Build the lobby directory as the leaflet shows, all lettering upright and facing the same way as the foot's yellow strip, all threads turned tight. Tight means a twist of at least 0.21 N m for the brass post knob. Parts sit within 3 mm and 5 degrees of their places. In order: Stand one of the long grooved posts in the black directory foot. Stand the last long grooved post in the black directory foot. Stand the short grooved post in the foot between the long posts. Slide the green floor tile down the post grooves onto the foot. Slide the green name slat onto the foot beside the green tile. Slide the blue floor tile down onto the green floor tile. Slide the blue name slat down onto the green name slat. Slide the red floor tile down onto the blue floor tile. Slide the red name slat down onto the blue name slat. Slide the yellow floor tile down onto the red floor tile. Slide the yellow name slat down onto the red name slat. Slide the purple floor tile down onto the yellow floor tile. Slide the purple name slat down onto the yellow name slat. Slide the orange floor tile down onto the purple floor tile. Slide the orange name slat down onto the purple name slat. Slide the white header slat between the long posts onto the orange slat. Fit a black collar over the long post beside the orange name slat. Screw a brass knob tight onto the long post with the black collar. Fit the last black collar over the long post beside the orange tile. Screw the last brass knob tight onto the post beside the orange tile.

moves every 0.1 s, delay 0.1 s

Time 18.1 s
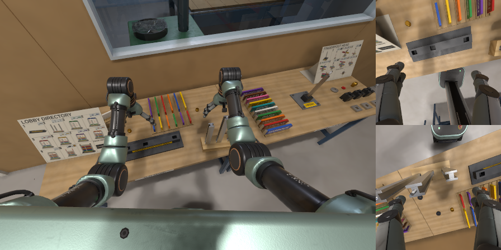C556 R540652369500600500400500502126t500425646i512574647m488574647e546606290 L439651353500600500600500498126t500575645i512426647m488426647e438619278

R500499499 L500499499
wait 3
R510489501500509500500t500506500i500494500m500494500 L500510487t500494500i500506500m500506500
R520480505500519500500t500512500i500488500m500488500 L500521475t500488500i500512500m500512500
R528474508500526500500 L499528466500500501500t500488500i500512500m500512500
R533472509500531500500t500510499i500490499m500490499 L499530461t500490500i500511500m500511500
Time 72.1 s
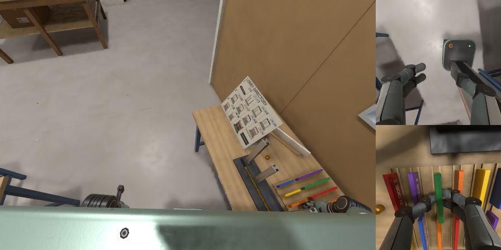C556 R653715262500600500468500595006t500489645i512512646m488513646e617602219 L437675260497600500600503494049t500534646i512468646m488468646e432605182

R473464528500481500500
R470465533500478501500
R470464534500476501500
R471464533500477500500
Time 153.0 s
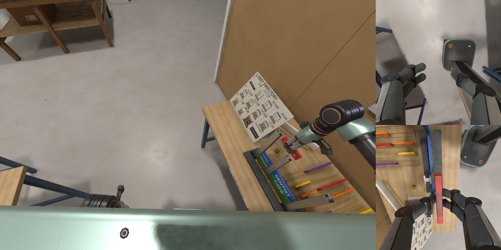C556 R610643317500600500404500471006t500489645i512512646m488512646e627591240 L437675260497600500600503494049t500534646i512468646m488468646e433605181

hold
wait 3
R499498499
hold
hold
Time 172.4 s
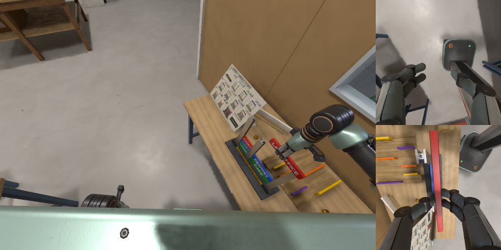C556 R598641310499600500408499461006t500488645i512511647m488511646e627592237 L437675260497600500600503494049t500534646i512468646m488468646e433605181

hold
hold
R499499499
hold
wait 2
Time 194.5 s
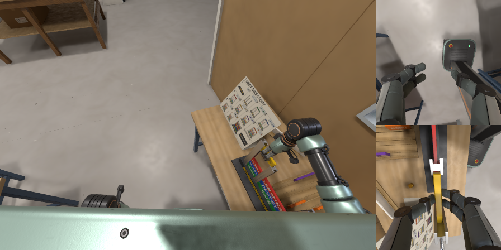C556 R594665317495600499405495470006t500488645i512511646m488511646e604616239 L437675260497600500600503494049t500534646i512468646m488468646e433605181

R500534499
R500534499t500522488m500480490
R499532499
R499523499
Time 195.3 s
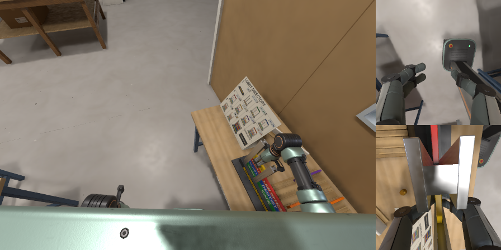C556 R594688316495600498405495470006t500488645i512511646m488511646e594622238 L437675260497600500600503494049t500534646i512468646m488468646e433605181

hold
Rt500517492i500485494m500485493
R500498500t500506498i500495498m500495498
R500497500t500499500i500501500m500501500
R499495499t500498500i500502500m500502500
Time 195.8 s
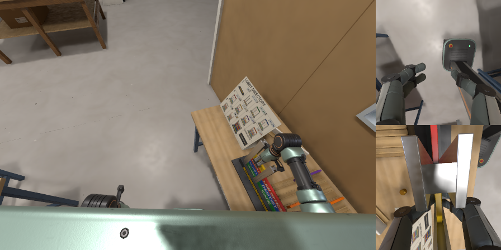C556 R594688316495600499405495470006t500488645i512511646m488511646e594622238 L437675260497600500600503494049t500534646i512468646m488468646e433605181

R497484499t500497500i500503500m500503500
R492473497t500496500i500504500m500504500
R473478491t500492500i500508500m500508500
R459488486
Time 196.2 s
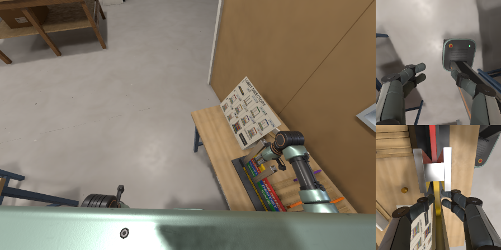C556 R593683316495600499405495470012t500485645i512514647m488514647e595621237 L437675260497600500600503494049t500534646i512468646m488468646e433605181

R474484490500502500500t500496500
R501473499500505500500
R526468506499506500500
R542469509499506500500
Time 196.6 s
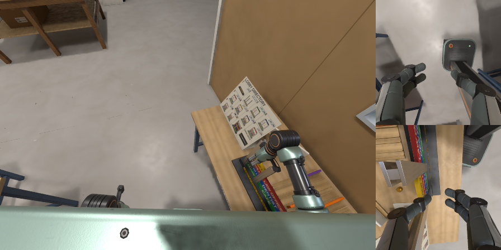C556 R584673313496600500404496474026t500478645i512521647m488521647e593623234 L437675260497600500600503494049t500534646i512468646m488468646e434605182

R550473510500507500500
R553479507500508500500
R553490503500509500500
R554499500500510500500
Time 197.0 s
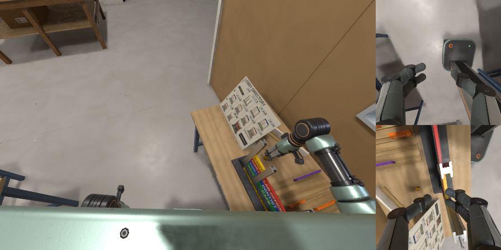C556 R600663316496600499402496483026t500478645i512521647m488521647e614608238 L437675259497600500600503494049t500534646i512468646m488468646e432605181

R555507497500510500500
R555513495501511499500
R551519491501513499500
R544524485500516499500
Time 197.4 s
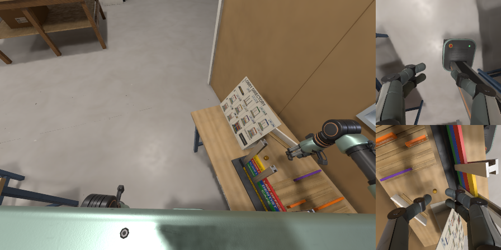C556 R628665316496600500400496500026t500478645i512521647m488521647e625595237 L437675260497600500600503494049t500534646i512468646m488468646e433605181

R534531476500520498500
R523536468500524498500
R514540464500526499500
R508540463500525499500
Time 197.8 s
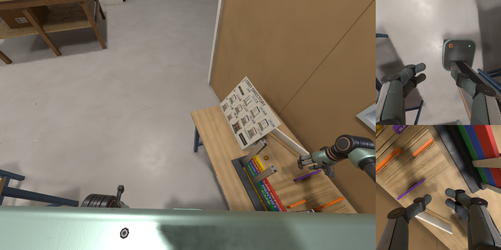C556 R644679305497600500405497530026t500478645i512521647m488521647e626593233 L437675259497600500600503494049t500534646i512468646m488468646e432605181

R508542462499526499500
R508542462499526499500
R508542463499526498500
R508539464500525498500
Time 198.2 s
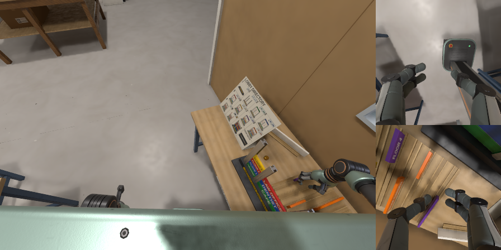C556 R648698290498600500424498565026t500478645i512521647m488521647e622598227 L437675260497600500600503494049t500534646i512468646m488468646e433605181

R506535468500522499500
R504526476499516499500
R502515486500509499500
R500504496500503499500
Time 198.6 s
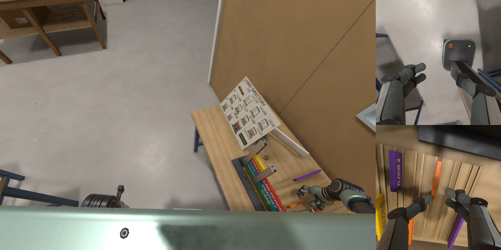C556 R651713276500600500449500586026t500478645i512521647m488521647e616604226 L437675260497600500600503494049t500534646i512468646m488468646e433605182

hold
R499498501500500500500
hold
hold
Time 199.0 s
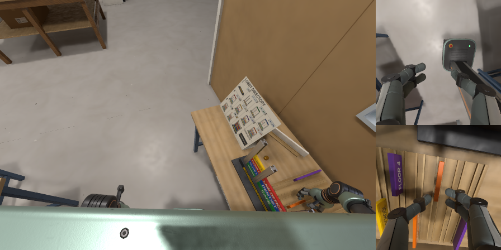C556 R652714275500600500451500587026t500478645i512521647m488521647e616605225 L437675260497600500600503494049t500534646i512468646m488468646e433605181

hold
B502493495
B506479485
B509465476
B512454469
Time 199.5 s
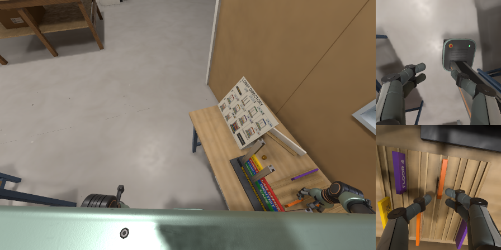C556 R653713275501600500451500587026t500478645i512521647m488521647e619605226 L438675260498600500600502494049t500534646i512468646m488468646e436605182

B513446463
B514443461
B513447463
B511454468
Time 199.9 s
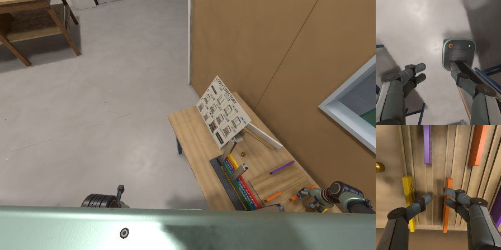C556 R651715274500600500451500587026t500478645i512521647m488521647e615605225 L437674259497600500600503494049t500534646i512468646m488468646e432605181

B509465475
B506478484
B502492493
hold
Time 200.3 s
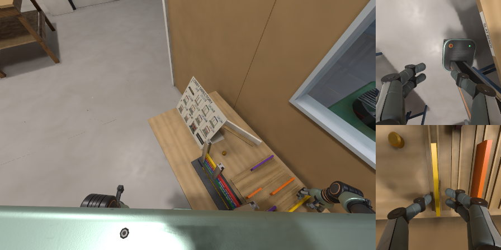C556 R650715275499600500451500587026t500478645i512521647m488521647e614604225 L435674260496600500600504494049t500534646i512468646m488468646e429605181

hold
hold
hold
hold
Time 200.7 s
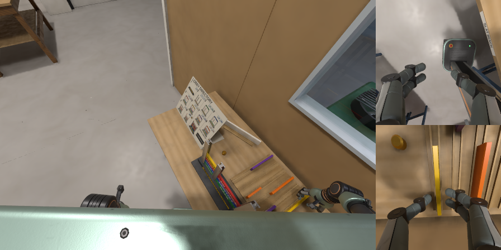C556 R652714275500600500451500587026t500478645i512521647m488521647e617605225 L437675260497600500600503494049t500534646i512468646m488468646e433605182

hold
hold
hold
hold
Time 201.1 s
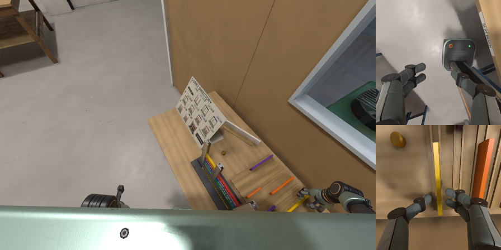C556 R651715275500600500451500587026t500478645i512521647m488521647e615605225 L436674260497600500600503494049t500534646i512468646m488468646e432605181

R501512500
R502525501t500505499i500496499m500496499
R500526502t500503500i500497500m500497500
R499519501t500506498i500495498m500495498
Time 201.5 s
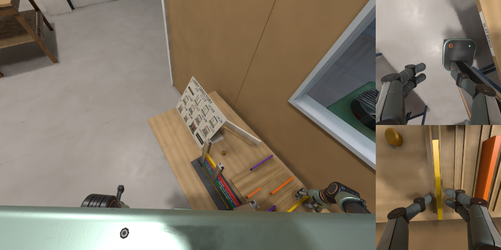C556 R652718275500600500451500587026t500478645i512521647m488521647e613609231 L437675260497600500600503494049t500534646i512468646m488468646e433605182

R498510500t500499500i500501500m500501500
R499502499t500499501i500500501m500500501
Ri500501501m500501501
hold
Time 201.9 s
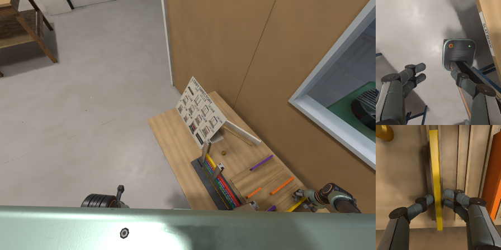C556 R652725275500600500451500587020t500481645i512518646m488519646e609612237 L437675260497600500600503494049t500534646i512468646m488468646e433605181

hold
hold
hold
hold
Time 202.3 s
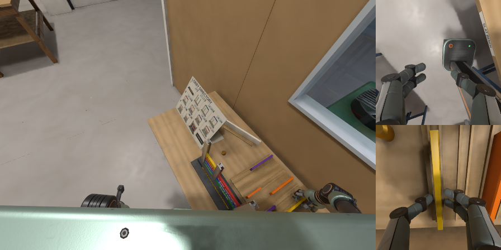C556 R652725275500600500451500587021t500480646i512518647m488519647e609612237 L437675260497600500600503494049t500534646i512468646m488468646e433605181

R499500500t500506500i500495500m500495500
hold
Rt500506500i500495500m500495500
R499499500t500506500i500495500m500495500
